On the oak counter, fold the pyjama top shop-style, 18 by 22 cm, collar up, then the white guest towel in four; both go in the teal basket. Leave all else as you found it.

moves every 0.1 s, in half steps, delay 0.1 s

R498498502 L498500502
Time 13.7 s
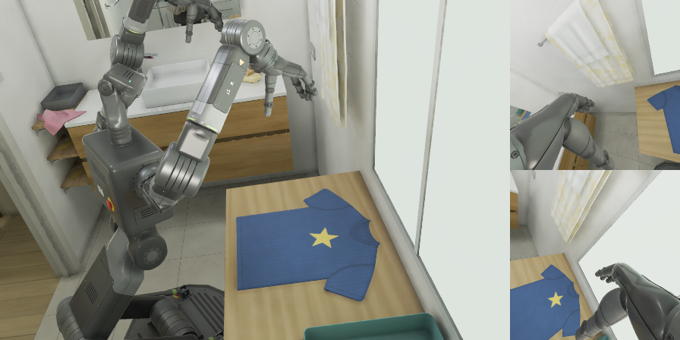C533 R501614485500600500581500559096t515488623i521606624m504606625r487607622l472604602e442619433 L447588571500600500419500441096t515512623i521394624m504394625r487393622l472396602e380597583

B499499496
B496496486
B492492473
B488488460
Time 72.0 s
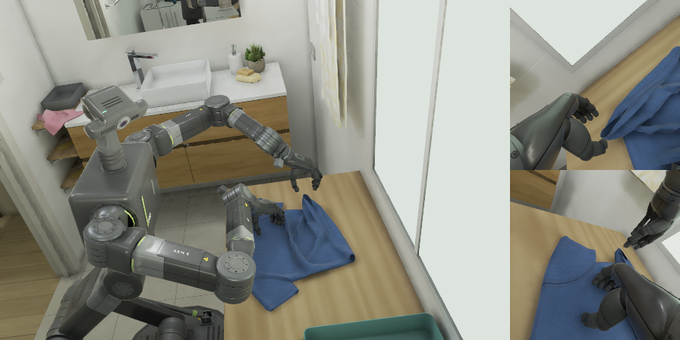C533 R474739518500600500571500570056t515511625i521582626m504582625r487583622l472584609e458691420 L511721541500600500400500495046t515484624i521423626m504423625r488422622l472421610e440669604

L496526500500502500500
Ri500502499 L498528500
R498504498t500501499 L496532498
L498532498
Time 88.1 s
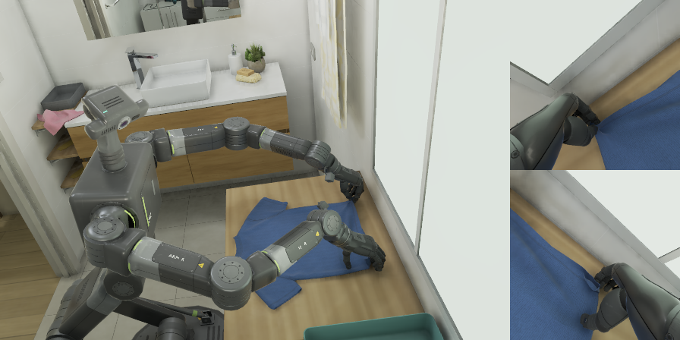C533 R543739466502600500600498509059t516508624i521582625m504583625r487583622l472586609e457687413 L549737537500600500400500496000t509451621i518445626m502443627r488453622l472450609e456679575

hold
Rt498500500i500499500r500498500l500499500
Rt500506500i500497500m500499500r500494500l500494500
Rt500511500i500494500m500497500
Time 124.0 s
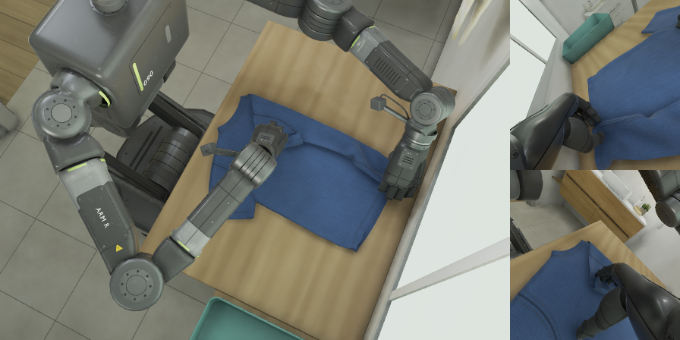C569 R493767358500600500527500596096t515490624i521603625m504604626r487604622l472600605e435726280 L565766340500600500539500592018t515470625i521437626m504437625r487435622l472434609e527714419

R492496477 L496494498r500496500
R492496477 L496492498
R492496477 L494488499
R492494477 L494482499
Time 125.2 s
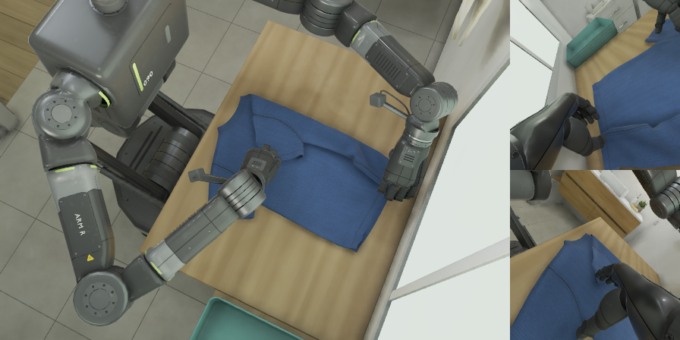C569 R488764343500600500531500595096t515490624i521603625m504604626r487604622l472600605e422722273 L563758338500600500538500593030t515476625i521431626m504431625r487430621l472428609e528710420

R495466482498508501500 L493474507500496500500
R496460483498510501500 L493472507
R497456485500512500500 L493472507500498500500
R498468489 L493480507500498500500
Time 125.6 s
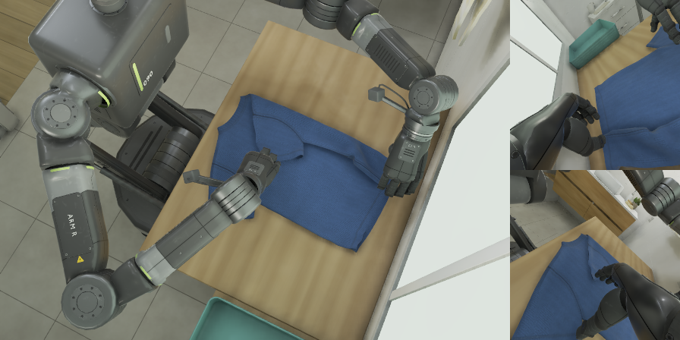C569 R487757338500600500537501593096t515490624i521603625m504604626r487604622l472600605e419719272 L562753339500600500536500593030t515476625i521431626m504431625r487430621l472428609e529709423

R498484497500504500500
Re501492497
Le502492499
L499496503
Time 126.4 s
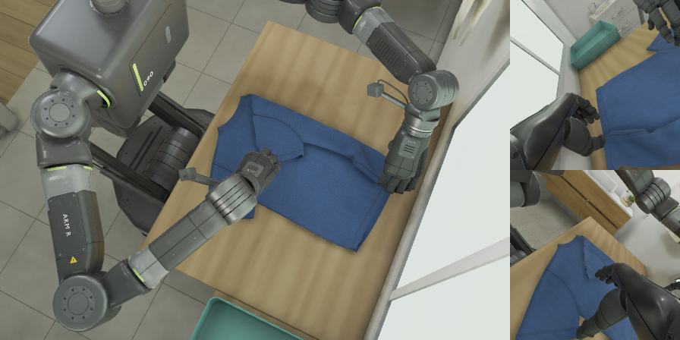C569 R487753337500600500540500591096t515490624i521603625m504604626r487604622l472600605e418716270 L562751340501600500535500594030t515476625i521431626m504431625r487430621l472428609e530707425

R486480452500506500500r500496500 L484486556498488501500
R486480449500506500500t500504500i500496500m500496500r500496500l500498501 L478486557498488501500
R489480443500506500500t500503500i500497500m500496500r500496500 L475486557498488501500
R491478439498506501500t500503500i500496500m500496500r500496500l500497501 L470488557500486500500
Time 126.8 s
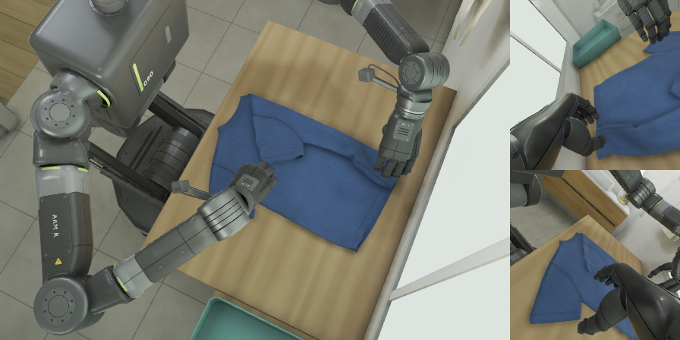C569 R485750328500600500544500590085t515497625i521596626m504600626r487599622l473596607e410714269 L559749349500600500528500596030t515476625i521431626m504431625r487430621l472428609e533708440

R495478441498506501500t500503500i500496500m500496500r500496500 L464488555501486502500
R501480442500508500500t500503500i500496500m500496500r500496500l500497501 L458490553501486502500
R507484448500506500500t500503500i500496500m500496500r500496500l500498501 L452492548501488502500
R514486455500506500500t500503500i500496500m500496500r500496500l500496501 L443494542500488500500e492492560
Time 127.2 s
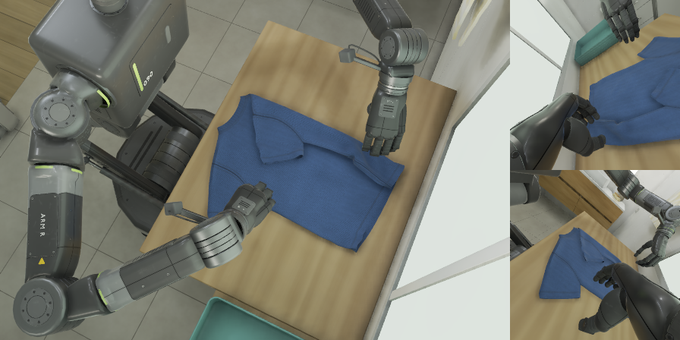C569 R484746315500600500548500588077t515501625i521591626m504595626r487594622l473593608e403711268 L552747360500600500518500598030t515476625i521431626m504431625r487430621l472428609e533708456

R527490468t500503500i500496500m500495500r500496500l500496501 L429496534498488501500e490492554
R537494476497504499500t500503500i500496500m500495500r500496500l500495501 L417498530498488501500e489492550
R550498477497504499500t500503500i500496500m500495500r500495500l500497500 L403502523501488502500e492494539
R560498475500506500500t500505500i500496500m499495500r500495500l500495500 L396502515501488502500e494494523
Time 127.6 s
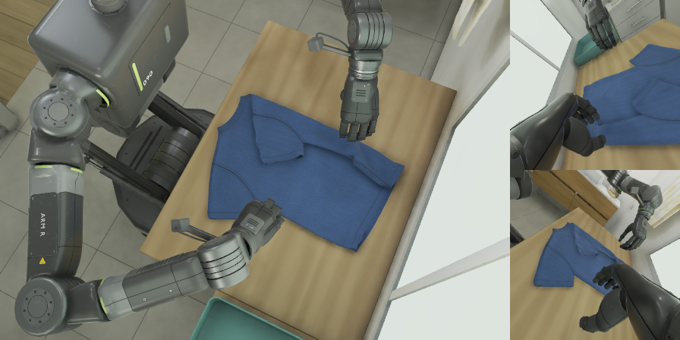C569 R489745307500600500551500586068t515505625i521586626m505589626r487589622l472588609e406711268 L538746368500600499509501600030t515476625i521431626m504431625r487430621l472428609e531706468

R571500473500506500500t500503500i500496500m499495500r500495500 L387504506501490502500e498496508
R576502470t500505500i500496500m500495500r500495500l500496500 L390504500500490500500
R577502471497502499500i500496500m500495500r500495500l500497500 L401506491500492500500
R576500474499502498500t500505500i500495500m500494500r500495500l500495500e570494519 L413506483
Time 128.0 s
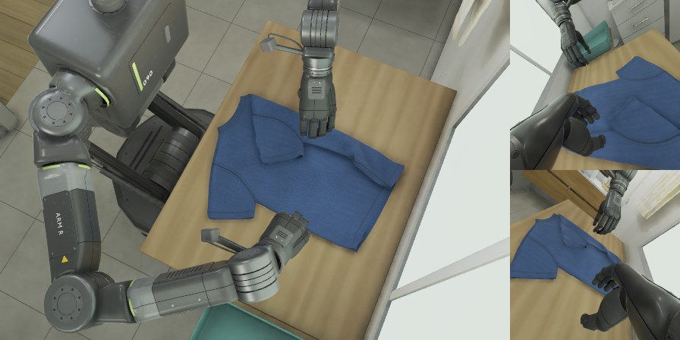C569 R503745301500600500554500584058t515509625i521581626m504583626r487582622l473582609e418712270 L516747370500600500502500600030t515476625i521431626m504431625r487430621l472428609e531705471

R568500477499502498500i500495500m500494500r500495500 L428510473499498503500
R562502481499502498500t500506500i500494500m500494500r500495500l500495500 L434510464
R551506491t500504500m500495500r500495500 L438512457
R546508497t500505500i500495500m500494500r500494500l500495500 L441514453
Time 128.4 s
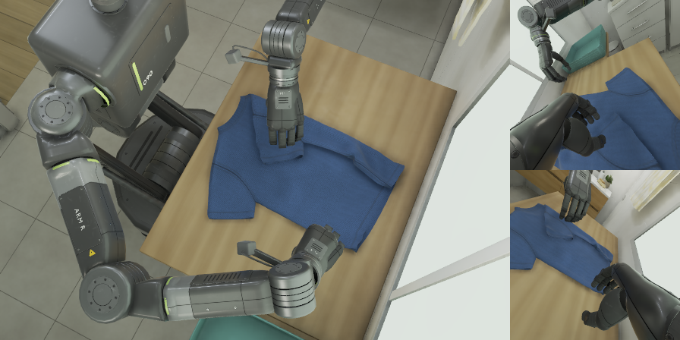C569 R518746296500600500555500584045t515515625i521575626m504575626r487576622l472577609e432711274 L500749364500600500499500600030t515476625i521431626m504431625r487430621l472428609e533707460

R543514503t500505500 L442518447
R543520510t500505500i500495500m500495500r500495500l500496500 L442518444
R541524516499498498500t500506500 L445518441e492512410
R540526522500496500500t500503500i500498500m500499500 L451520439
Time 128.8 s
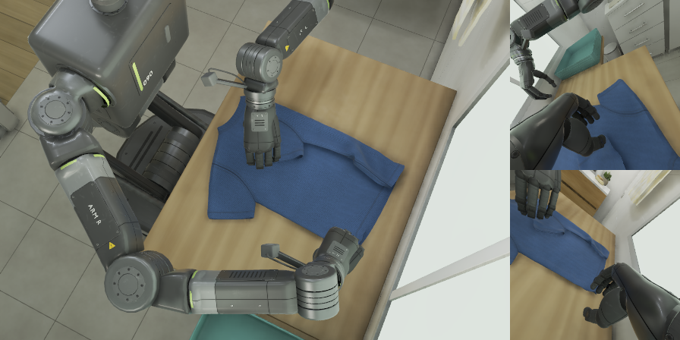C569 R527749296500600500555500584033t515521625i521569626m504569626r487570622l472572609e442712279 L488753353500600500499500600030t515476625i521431626m504431625r487430621l472428609e533711443

R538530525t500506499i500497499m500498499 L452520438
R534530526499498498500t500503500i501500500m500500499 L455520438
R529528526499498498500t500502500i500501500 L462516441
R526526526499496498500m500501500 L464516445499502498500
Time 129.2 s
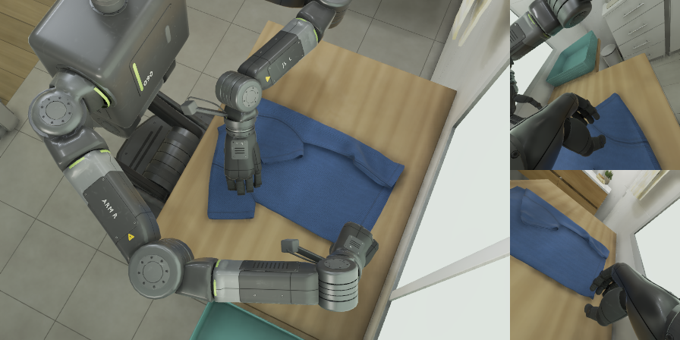C569 R536756300500600500553500585025t515526624i521566625m504566625r487568622l472570609e450714285 L478758340500600500499500600030t515476625i521431626m504431625r487430621l472428609e529714425

R523526528 L468516447
R518522524498498501500 L473514451
R510512515 L484508472
R504502507 L493502493
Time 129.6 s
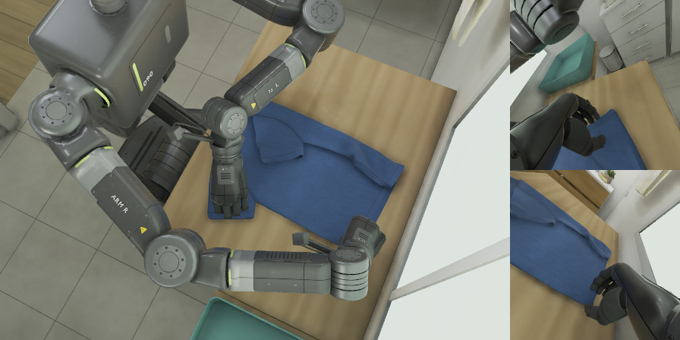C569 R541762305500600500551500586026t515526625i521568625m504567625r487568622l472570609e455716290 L471762328500600500500500600030t515476625i521431626m504431625r487430621l472428609e523717412

L499498503
hold
hold
hold
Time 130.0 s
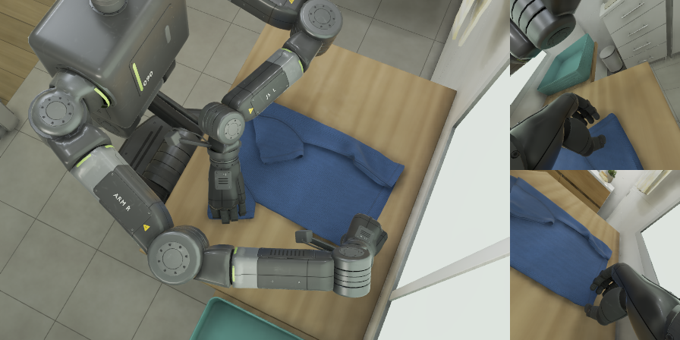C569 R541762305499600500551501586026t515526625i521568625m504567625r487568622l472570609e456716290 L470762327500600500500500600030t515476625i521431626m504431625r487430621l472428609e523718411

R498504501 L499504503e501498502
R501510502 L498512504e501502502
R501516502502500499500 L499516506
R501518502 L501518504
R501516502 L501516504
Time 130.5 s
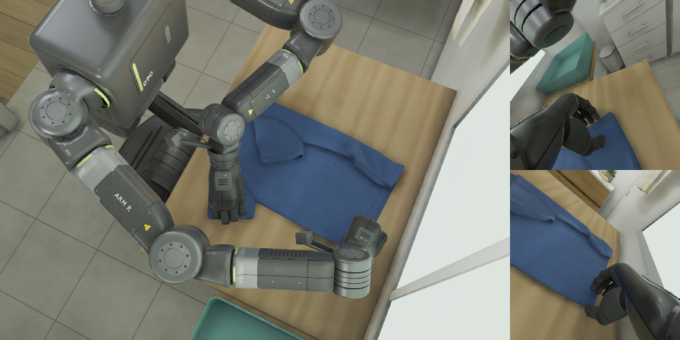C569 R542764305500600500551500586026t515526625i521568625m504567625r487568622l472570609e456718291 L470764327500600500500500600030t515476625i521431626m504431625r487430621l472428609e523718412

R502514503e506498506 L498514504
L498508504
L499502503
hold
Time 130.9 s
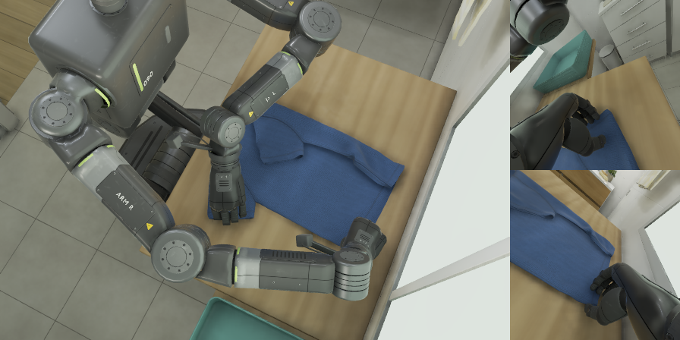C569 R542768305500600500551500586026t515526625i521568625m504567625r487568622l472570609e457718292 L470768327500600500500500600030t515476625i521431626m504431625r487430621l472428609e522720412

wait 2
R498500501 L499500503
R498504501 L499502503
R499506503 L499506503
R498504504 L499506503
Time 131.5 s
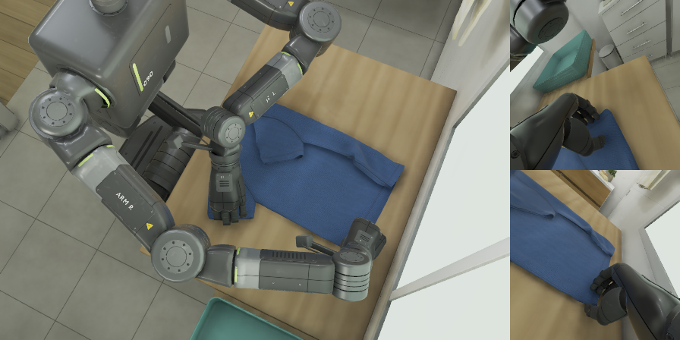C569 R542768305500600500551500586026t515526625i521568625m504567625r487568622l472570609e457718292 L470768327500600500500500600030t515476625i521431626m504431625r487430621l472428609e522721412

R498504504 L499506503
R499506503 L499506503501500502500
Ri501500500m500500501
Rt500502500i501498500m500499501r500498500l500498500 Lt500497500i500503500m500502500r500502500l500503500
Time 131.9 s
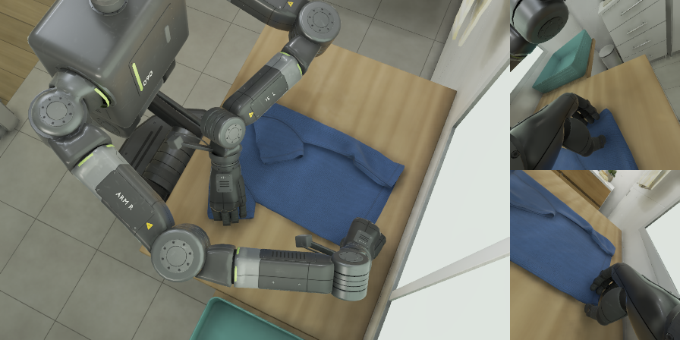C569 R542769305501600501551499586025t515526625i521567625m504567625r487568622l472570609e457719292 L470769327500600500500500600030t515476625i521431626m504431625r487430621l472428609e522721413

R499506503t500506499m500501500r500495500l500494500 Lt501493499m500501500r500506500l500507500
Rt501513497i500495499m500499500r500495500 L499504506t501488497i500506498m500503499r500506500
R501506504t502521494i499491498m500496499r500496500l500496500 L500504507t502480494i500510497m500505498r500505500
Rt502524490i499487496m500494498l500498500 L499504510t502476491i500513496m500507498l500502500
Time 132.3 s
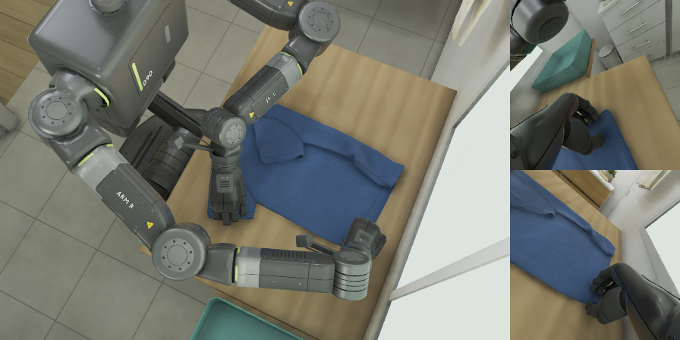C569 R543769305501600501551499586018t515532624i521564625m504565624r487563622l472565609e457719292 L470769328499600500500500600022t515470624i521434625m504432625r487435621l472434609e522721413

R499504506t502521490i499487496m500493498r500498500l500498500 Lt502478491i500512497m500506498
R498504504t502515493i500489496m500494499r500497500l500497500 L498502508t502485493i499509497m500505499r500502500l500502500
R501504504i500489496 L498502508t502486494i499511497m500504499r500502500l500502500
R501504504t502514494i500488496m501495499r500497500l500497500 L498504508t502485493i499512496m500505499r500503500l500503500
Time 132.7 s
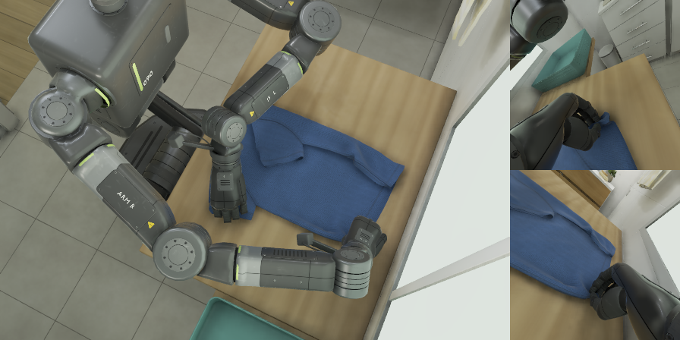C569 R543769306500600501551499586000t516547619i521558624m504560623r487560622l472562609e457719292 L471769329499600500500500600000t516454619i521440623m504439623r487438621l472436609e523722414

R501504504t502515493i499487496m501495499 L499504510t502484493i500513496r500503500
R502506506t502516492m500494498r500498500l500498500 L499506510i500514495m501505499r500503500l501503500
R500506507t502517492i499487495r500498500l501498500 L499506510t502484492m501505499
Ri499487495m500494498r500498500l501498500 Lt502483492i499515495m501506499r500502500l500502500
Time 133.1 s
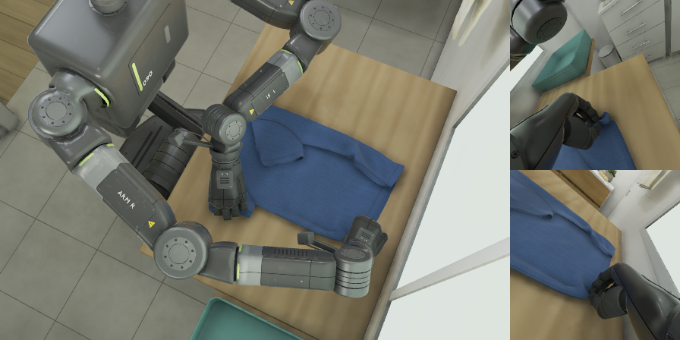C569 R543769307500600501551499586000t516548619i521556624m504559624r487557622l472559609e458719293 L470769329499600499500501600000t516454620i521439624m504440623r487441621l472439609e523722414

R499504503t503516492m501494498r500498500l500498500 L500504507i499516495m500506498
Rr500498500l500498500 Ll500501500
R499506503i500488495m501493498 Lt502482491i500517494m500506498r500502500l500502500
R499506503t503516492i500487495 Lm500507498
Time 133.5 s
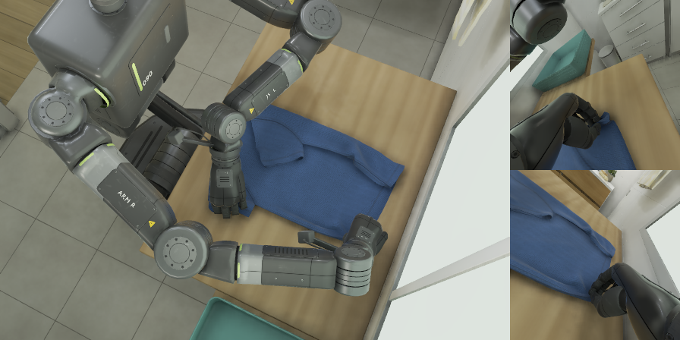C569 R543769307500600501551499586000t516550619i520555624m504558624r487555622l472557609e458719293 L470769330499600499500501600000t516454620i520439625m504441624r487443622l472441609e523722415

Lt502481491i499517494
Rr500499500l500499500 Lt502481490r500501500
Rt503517491i498487494m500493497 Lt502480490i499518494r500502500l500501500
Lm501507497
Ll500501500
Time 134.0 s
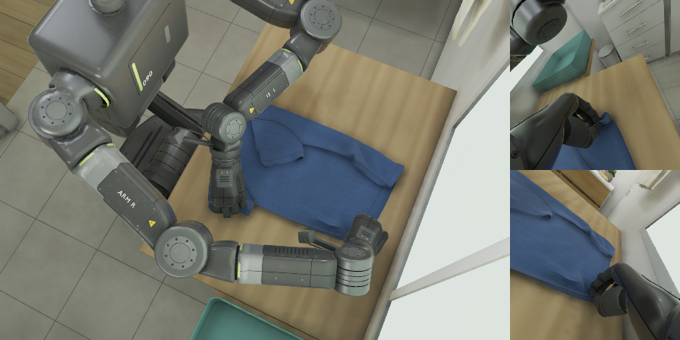C569 R544769307501600501551499586000t516550619i522555624m504558624r487553622l472555609e458719293 L470769330499600499500501600000t517454621i521440625m504443624r487445622l472443609e523722415

Lt502479489i499519493r500501500l500501500
Lm500507497r500501500
R498504501 L499504506
R498500501 L500496507502502499500t502478489
R499496503498498501500 L501488509m500507497l500501500
R499492503 L501480509502502499500r500501500
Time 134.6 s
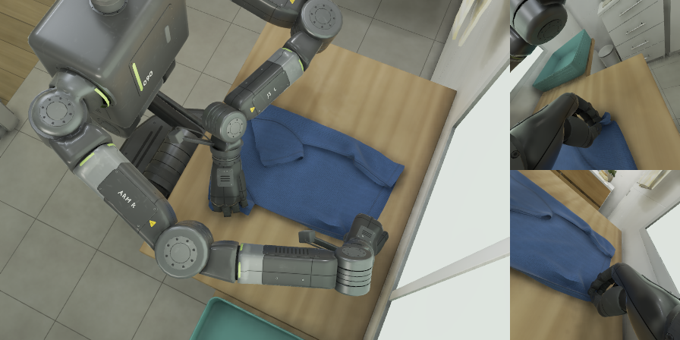C569 R544769307500600501551499586000t516550619i522555624m504558624r487553622l472555609e458719293 L471768331500600500501500600000t517454621i522440626m504443624r487446622l472445609e523721415

R499488506 L501474509i498520492m501507497
R499486506m501492497 L502474511500504500500t501478488m501507497
R502486506 L503474512500506500500i497520492r500501500l501501500
R502486506500498500500 L504474514
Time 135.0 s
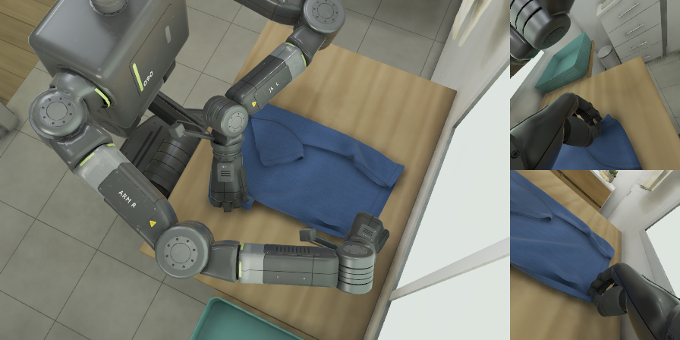C569 R544767308500600500550500586000t516551619i522555624m504558624r487553622l472555609e458718293 L471764332500600500503500600000t519454621i524440626m504445624r487447622l472446609e525719416

R503486508 L505474516502506499500t501477488
R503486508r500499500 L508474519502506499500
R504486509 L509472521500508500500
R504484509498498501500 L509472525500510500500
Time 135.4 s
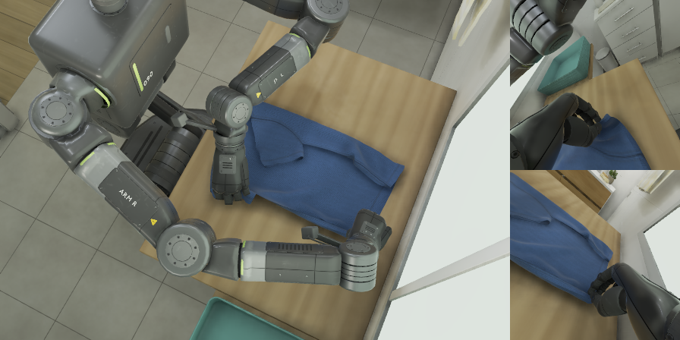C569 R545765309500600500550500587000t516551619i522555624m504558624r487553622l472555609e459717294 L473759335500600501507499600000t517454622i521440626m504445624r487448622l473446609e526715418

R506484513 L513472527500514500500m500507497r500501499
R505486516 L516472532500516500500
R505488516 L518472536500516500500
R506486517 L519474540500518500500i499521492e516478550
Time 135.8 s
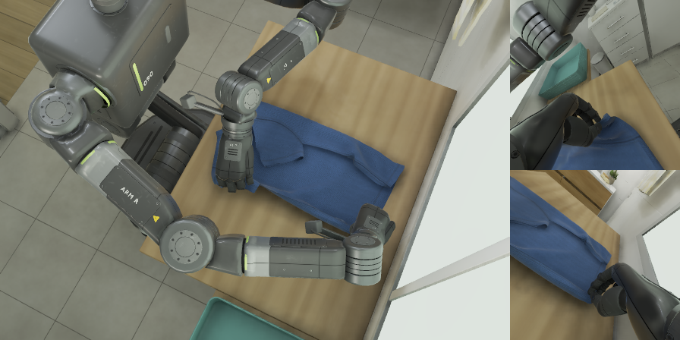C569 R546762311499600500549501587000t516551619i522555624m504558624r487552622l472555609e461715295 L476753341501600501517499599000t517454622i521440626m503446624r487449621l473446609e529711425

R508488516499498498500 L519478540500520500500m501506497e514480551
R508490516 L522482541500520500500t501477488l500501500e512486552
R508494516 L521488539501520502500r500501500
R508496516 L520496537501520502500
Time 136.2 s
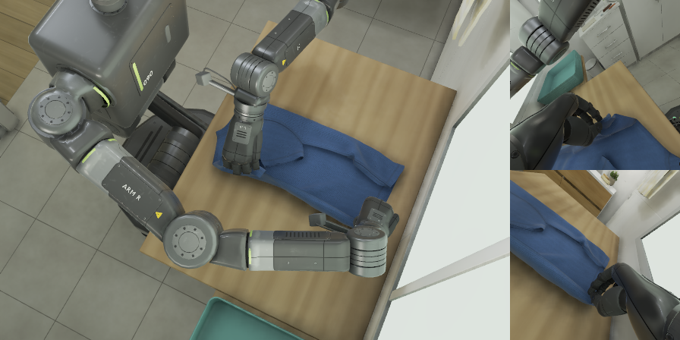C569 R548760314500600499548501588000t516551619i522555624m504558624r487552622l472555609e463714297 L481749349501600500530500595000t519453621i524440627m504448623r487449621l473447609e532708435

R505498516500498500500 L518502536500520500500i495522491
R504500514 L518508536500520500500
R504502514 L518512536500518500500
R506504513500498500500 L518516536500518500500t502478488
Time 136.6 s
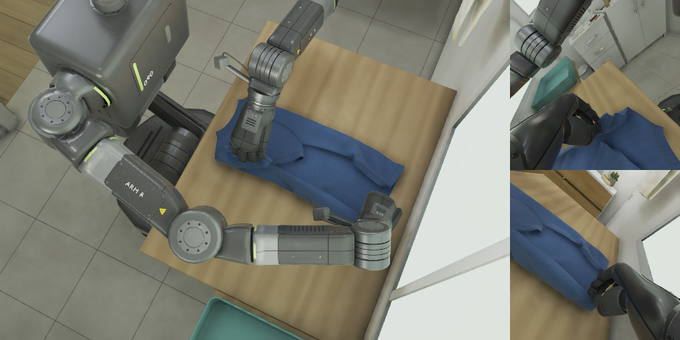C569 R550760317500600499547501588000t516551619i522555624m504558624r487552622l472555609e465714299 L485750356500600500544500590000t517452621i518439627m504448623r487450621l473447609e533708444

R506506513 L516518532500518500500
R506504513 L517518530502516499500
R503504512 L515518526503512501500
R502506511 L512518526500510500500
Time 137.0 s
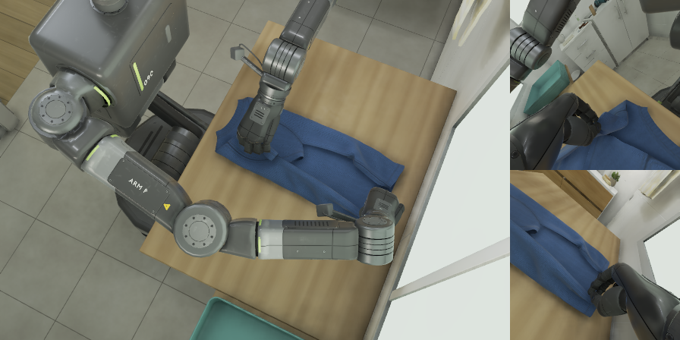C569 R551762319500600499546501589000t516551619i522555624m504558624r487552622l472555609e467714302 L489754363501600500554499584000t517452621i518439626m504448623r487450621l473447609e533711452

R501506509 L510518522500510500500
R501506509 L510518520500510500500
R501508509 L508518516500508500500
R501508509 L507518515500506500500
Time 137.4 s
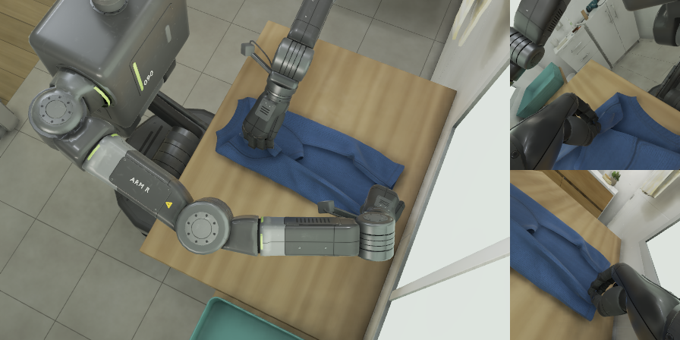C569 R552764321500600499547501589000t516551619i522555624m504558624r487552622l472555609e467715303 L491758367500600500560500580000t517452621i518439626m504448623r487450621l473447609e532713458

R501508509 L507518515502506499500
R502508506 L506518513
R501508504 L505518511500504500500
R499506506 L504518509500504500500
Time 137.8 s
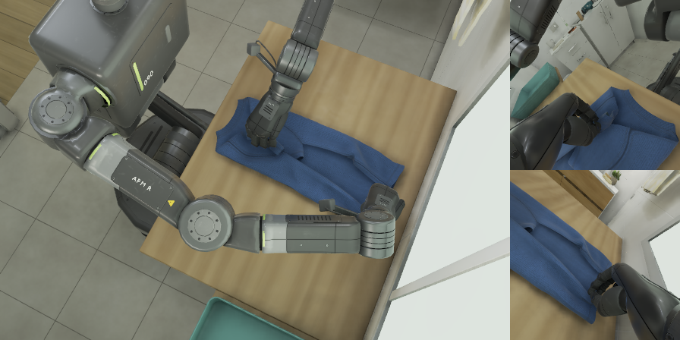C569 R553766323500600499547501588000t516551619i522555624m504558625r487552622l472555609e468716304 L493762370501600501563499578000t517452621i517439626m504448623r487450621l473447609e531715461

R498504504 L502512506
L499504503
hold
R498498501
hold
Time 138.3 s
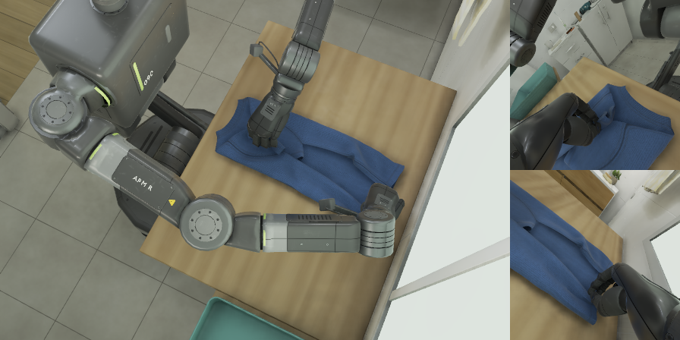C569 R553767323500600499547501589000t516551619i522555624m504558625r487552622l472555609e468716305 L494765371500600501564499577000t517452621i517439626m504448623r487450621l473447609e531717462

hold
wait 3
R494496499 L497498499
hold
L499500498
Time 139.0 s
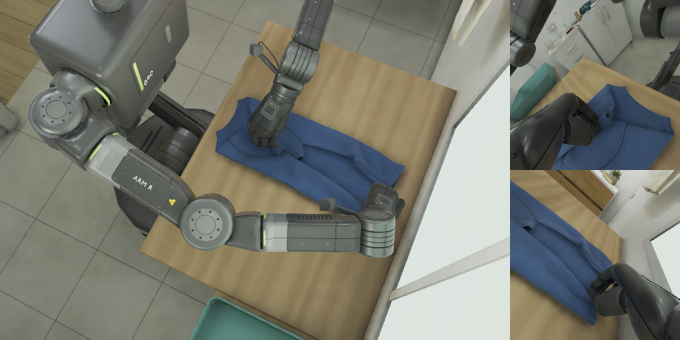C569 R553767323500600499546501589000t516551619i522555624m504558625r487552622l472555609e468716305 L494765371500600501564499577000t517452621i517439626m504448623r487450621l473447609e531717462

R498498501
hold
L497498499
Rt502509496i498490496m500494498r500502500l500501500 L495498496t501486493i502518493m501502499r500498501l500498500e502494496
